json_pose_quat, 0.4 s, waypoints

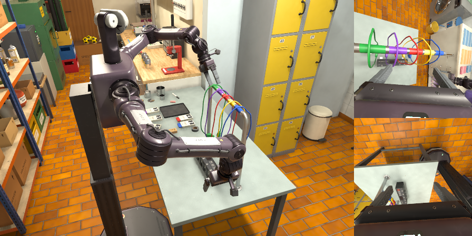R 387 -424 1068, 0 37 -93, -100 -1 0, 110. L 567 45 1319, 24 -46 -85, -5 -88 46, 110. Base. Camera 26 -1089 1873, 23 82 -53, 96 -29 -3
{"right": {"position": [0.387, -0.424, 1.068], "rotation": [0.134, -0.699, 0.689, 0.135], "gripper": 0.110}, "left": {"position": [0.567, 0.045, 1.319], "rotation": [0.240, 0.963, 0.005, 0.124], "gripper": 0.110}, "base": [0.000, 0.000, 0.000]}

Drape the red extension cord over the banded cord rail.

{"right": {"position": [0.386, -0.424, 1.068]}, "left": {"position": [0.475, 0.114, 1.313], "rotation": [0.239, 0.957, 0.006, 0.167]}}
